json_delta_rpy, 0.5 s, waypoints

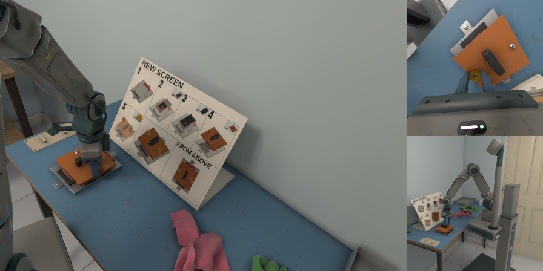R 307 332 48, 0 0 -100, 35 94 0, 28. Camera 171 -240 673, 52 56 -64, 80 -57 15

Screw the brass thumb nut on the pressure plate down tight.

{"arm": {"position": {"x": -1.0, "y": 0.5, "z": -0.1}, "rotation": {"roll": -0.1, "pitch": 0.0, "yaw": -20.4}, "grip": 0.15}}
